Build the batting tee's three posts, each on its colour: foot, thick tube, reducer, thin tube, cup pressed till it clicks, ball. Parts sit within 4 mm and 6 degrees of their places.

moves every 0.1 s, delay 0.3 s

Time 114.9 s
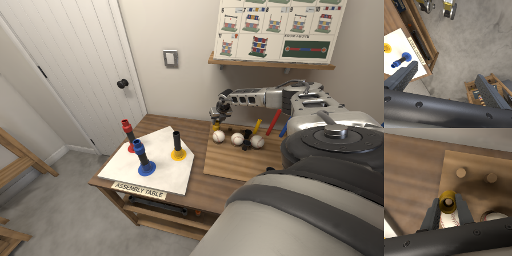C540 R540619405494595530598500519028e579540331 L428505243500600500427500431110e413475177 E457540

R479474478500495500500
R475470474500494500500
R473467472500494500500
R473467471499494500500
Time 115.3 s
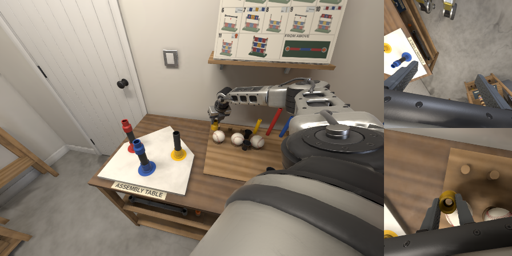C540 R536614401493595530598500522028e581539331 L428505243500600500427500431110e413475177 E457540

R472468471499493500500
R473469472499493500500
R476473475500494500500
R477478479500496500500
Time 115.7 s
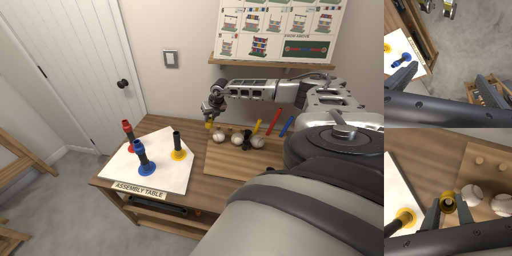C540 R524600389491595530595500531028e585535328 L428505243500600500427500431110e413475178 E457540

R473484480499495500500
R467488480499495500500
R460491478500494500500e480501513
R456492477500494500500
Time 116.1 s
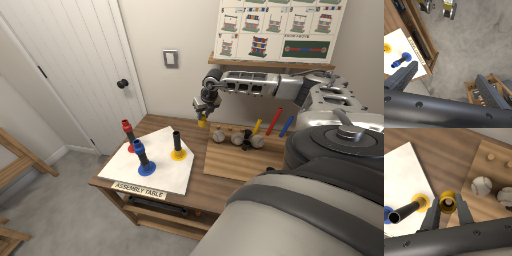C540 R512589377488595528592500540028e583534330 L428505243500600500427500431110e413475178 E457540

R456493478500494500500
R459494479500494501500
R467495483500495501500
R477498487500496500500
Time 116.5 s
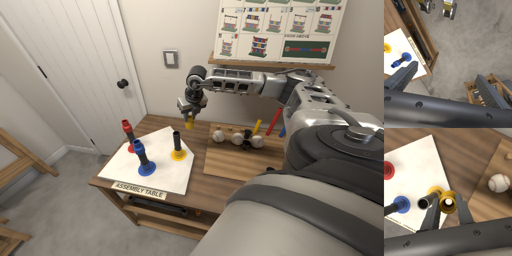C540 R497586369486595527589500546028e576535334 L428505243500600500427500431110e413475178 E457540

R487505493
R494510497
R498508499
R500503500
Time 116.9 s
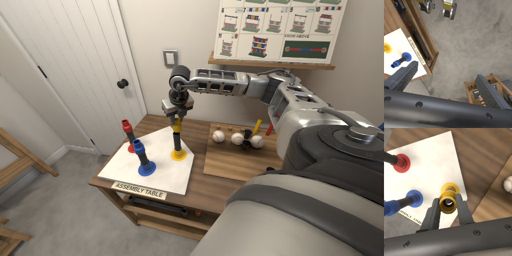C540 R484584362484595526585500552028e565536338 L428505243500600500427500431110e413475177 E457540

hold
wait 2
R500500500
R500502500
R500504500
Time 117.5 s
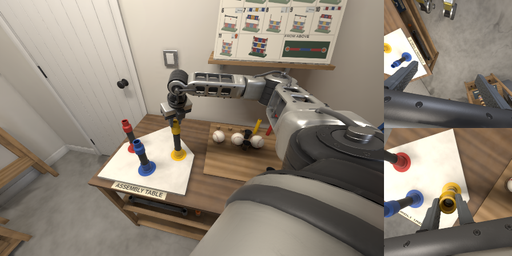C540 R484587362484595526585500552028e564538339 L428505243500600500427500431110e413475177 E457540

R500505500
R500505500
R500505500
R500505500
R500505499
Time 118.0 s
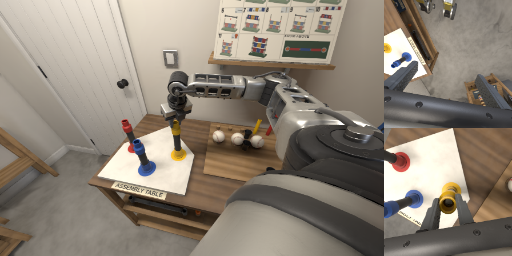C540 R484588362484595526585500552028e564538339 L428505243500600500427500431110e413475177 E457540

R500505499
R500505500
R500504500
R500504500
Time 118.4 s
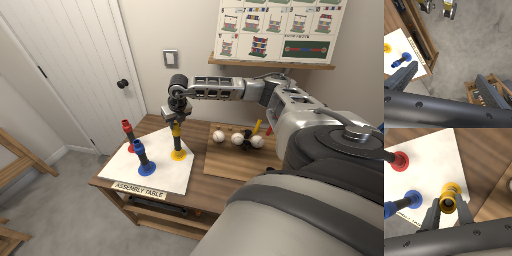C540 R484591362484595526585500552028e564539338 L428505243500600500427500431110e413475177 E457540

R500505500
R500505500
R500505500
R500505500
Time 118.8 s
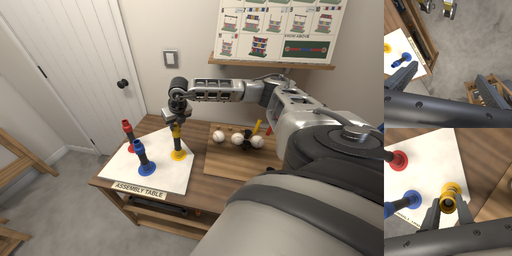C540 R484593362484595526585500552028e564540338 L428505243500600500427500431110e413475177 E457540

R500505500
R500505500
R500504500
R500503500
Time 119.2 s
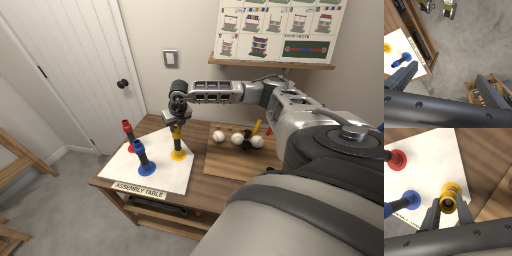C540 R484595362484595526585500552028e564540338 L428505243500600500427500431110e413475177 E457540

hold
hold
R500500500
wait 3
R500500501500500500521
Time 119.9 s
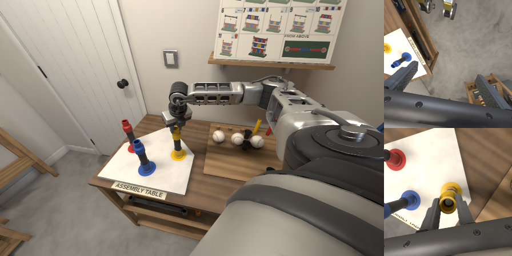C540 R484596362484595526585500552028e564540338 L428505243500600500427500431110e413475177 E457540

hold
hold
hold
R500496499
R501485498
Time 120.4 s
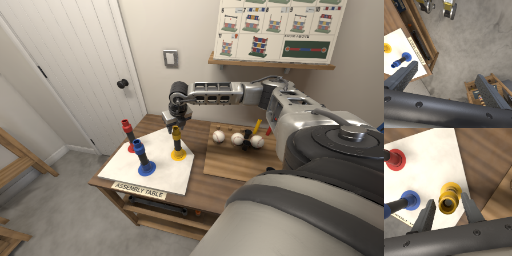C540 R484596362484595526585500552049e564540338 L428505243500600500427500431110e413475177 E457540

R505477496500500501492
R514479495
R525486496501500500500
R538492499503501501500
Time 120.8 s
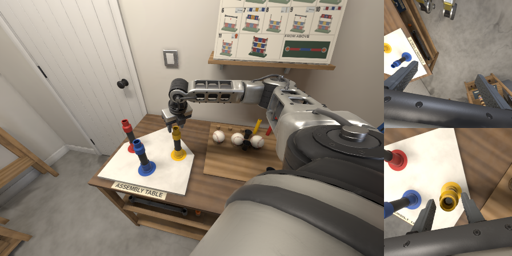C540 R484592361484595526585500552049e564540338 L428505243500600500427500431110e413475177 E457540

R548497501504502502500
R553500502504502503500
R553501503504502503500
R553501503504503502500
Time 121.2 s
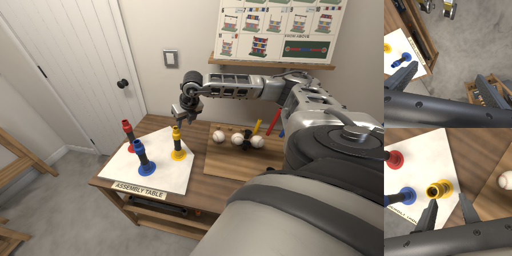C540 R497587360483594529586500551041e575536334 L428505243500600500427500431110e413475177 E457540

R553501503504503502500
R553501503504502502500
R554501503505502502500e529483453
R554501503505503502500
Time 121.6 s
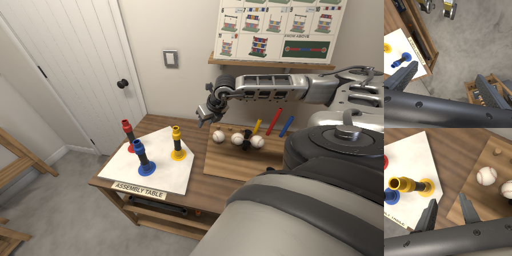C540 R519587361480591536588500548041e596529320 L428505243500600500427500431110e413475177 E457540

R553501503504503503500
R553501503504502502500
R553502504505502502500
R553503506505503502500e508494465
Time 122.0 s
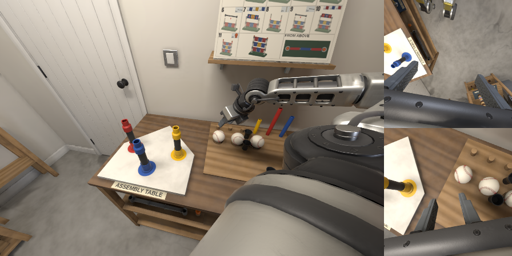C540 R545587363478587544589500545041e611519295 L428504243500600500427500431110e413475178 E457540

R553504510505503502500e506498472
R551503516505502502500e504503482
R549501522505502502500e503509491
R546500527505503502500e503515497
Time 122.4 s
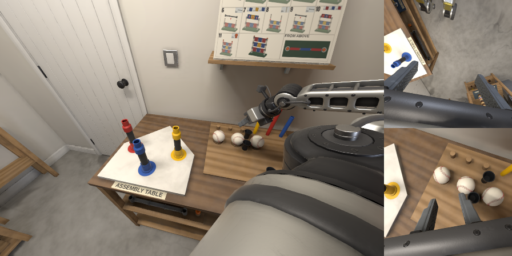C540 R565588365477584550591500542041e614516283 L428505243500600500427500431110e413475178 E457540

R546500529505503501500e502521504
R545500531505502501500
R544499532505502502500
R543498533505502502500
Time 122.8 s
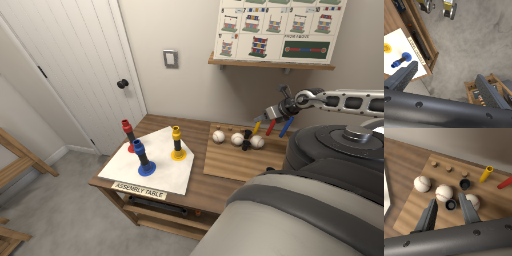C540 R585589375476579557592501538041e615520278 L427505243500600500427500431110e413475177 E457540

R543498533505503501500
R543498534505503501500
R542498533505503501500e490522530
R539499532505503501500
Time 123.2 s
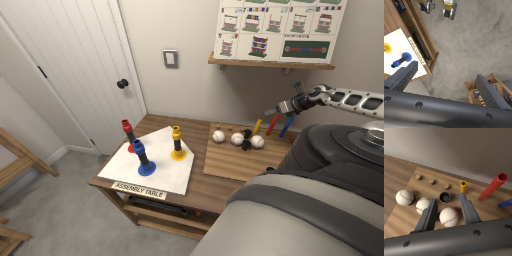C540 R606588390475573564594501535041e614532285 L428505243500600500427500431110e413475177 E457540

R533500527504502500500
R524500520503502500500
R515499512
R508500505
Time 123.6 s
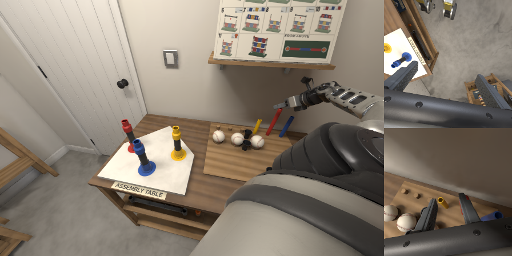C540 R621587402476569569595501532041e611538295 L428505243500600500427500431110e413475177 E457540

R503500502
hold
hold
R500501486
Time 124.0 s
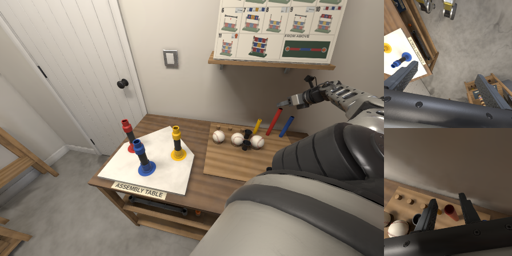C540 R626587407477567570595501531041e606540305 L428505243500600500427500431110e413475177 E457540

R502501471501500499500
R508500461
R511499459
R517501459
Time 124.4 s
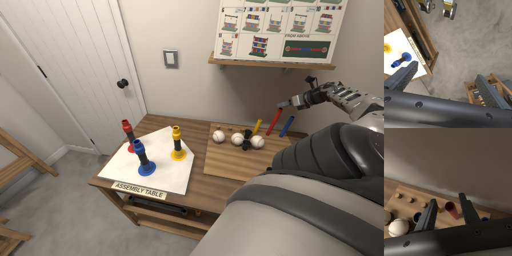C540 R626588403477567570595500531041e607540302 L428505243500600500427500431110e413475177 E457540

R524501462
R529498476
R530495495
R519495515
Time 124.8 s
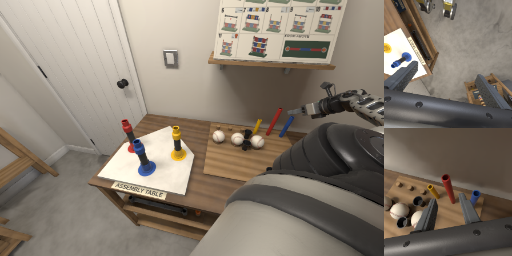C540 R632588386478567571595499531041e614540284 L428505243500600500427500431110e413475177 E457540

R506496527
R487498536
R474501539500500500500
R467502537
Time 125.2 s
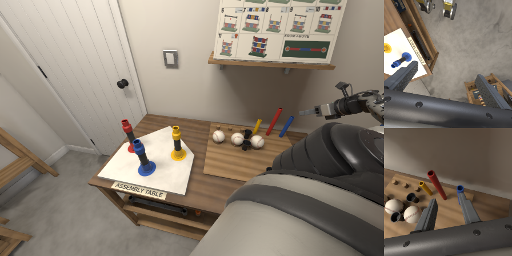C540 R642586386477567571595500531041e613541287 L428505243500600500427500431110e413475177 E457540

R468503532e491501516
R474503523
R483503515
R492502506
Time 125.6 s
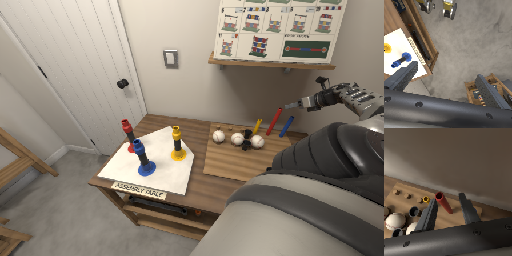C540 R631586401477567571595500531041e609540300 L428505243500600500427500431110e413475177 E457540

R497500502
hold
hold
R501509500
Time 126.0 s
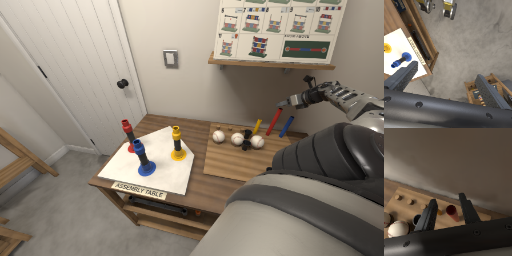C540 R625587407477567571595500531041e607540304 L428505243500600500427500431110e413475177 E457540

R501518500
R501523500
R500523500
R500519500
R500514500
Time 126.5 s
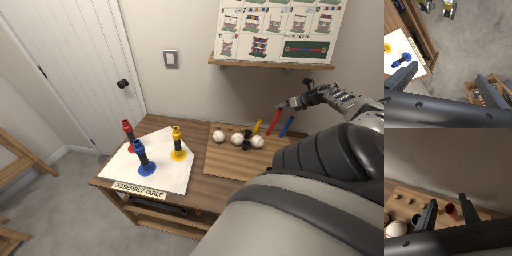C540 R625592407477567571595500531041e605543305 L428505243500600500427500431110e413475177 E457540

R501507499
hold
hold
R500500500499499500460
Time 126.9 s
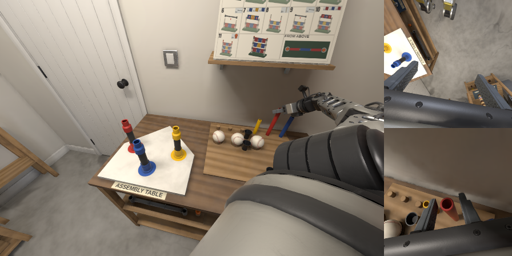C540 R625599407477567571595500531041e604546307 L428505243500600500427500431110e413475177 E457540

hold
R499500501500500500500
hold
R500498500
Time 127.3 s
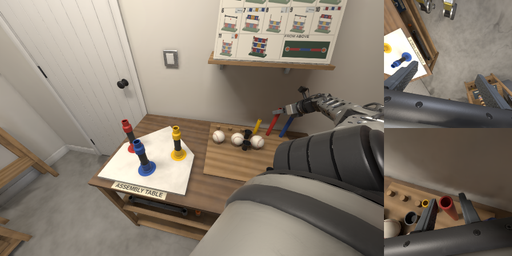C540 R625600407477567571595500532036e603545307 L428505243500600500427500431110e413475177 E457540

R500489500
R500478500
R500473500
R500475500
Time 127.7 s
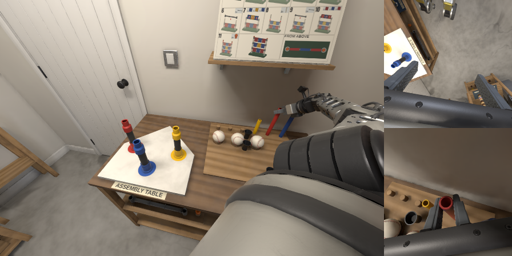C540 R625599407477567570595500531020e603545307 L428505243500600500427500431110e413475177 E457540

R500485500
hold
hold
hold
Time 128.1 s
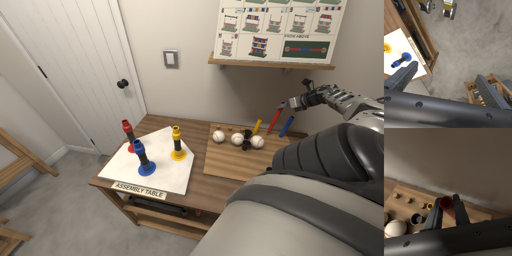C540 R625590407477567570595500532020e606540305 L428505243500600500427500431110e413475177 E457540

hold
R509500488
R519500475
R526499463
R526498457e514505463
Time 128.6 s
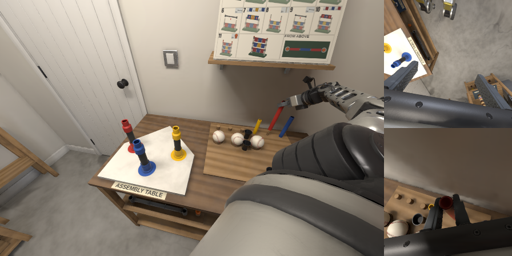C540 R625588407477567571595500532020e607540303 L428505243500600500427500431110e413475177 E457540

R522497451500499500500
R513496450500498500500
R496495454500497500500
R478494461500496501500
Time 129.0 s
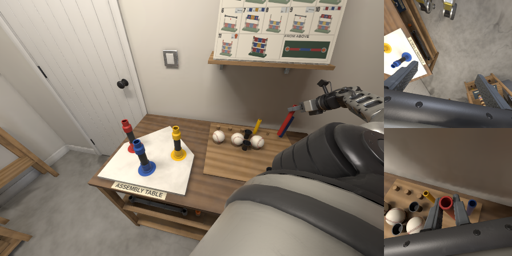C540 R635588393477567570595500531020e611541292 L428505243500600500427500431110e413475177 E457540

R462493472500496501500
R451493483500496500500
R445494491500496500500e500488478
R443494496500496501500
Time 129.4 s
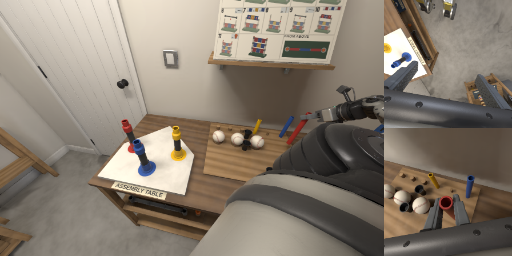C540 R634586373474567570594500535020e616540271 L428505243500600500427500431110e413475178 E457540

R444493498500496501500
R444493498500496500500
R444492498500496500500
R444492499500496501500
